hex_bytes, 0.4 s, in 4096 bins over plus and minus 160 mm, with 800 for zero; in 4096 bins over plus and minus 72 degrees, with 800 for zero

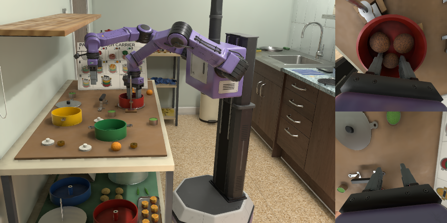R -387 425 1693, 0 100 0, -10 0 100, 50. L -164 499 1609, 0 100 0, -84 0 54, 45. Base. Camera 536, 1 33 94, 100 -2 0

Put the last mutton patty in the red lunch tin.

8008008008008008007778028018048008008007E2800800800
